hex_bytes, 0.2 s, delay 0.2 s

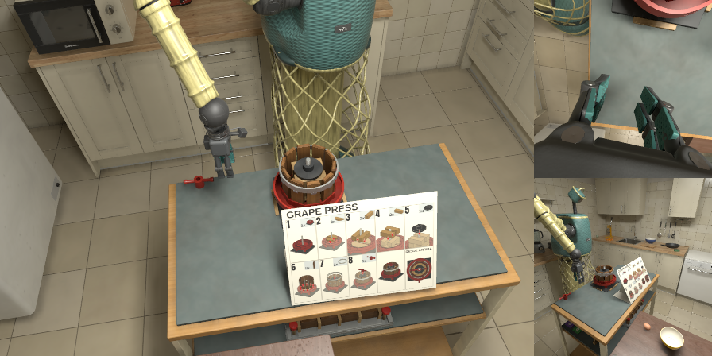R -216 1079 983, 1 100 0, 0 0 -100, 53. Base. Camera 2110, -6 76 65, 100 8 0

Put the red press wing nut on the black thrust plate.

62C7039097FD7FA7C5848800800800
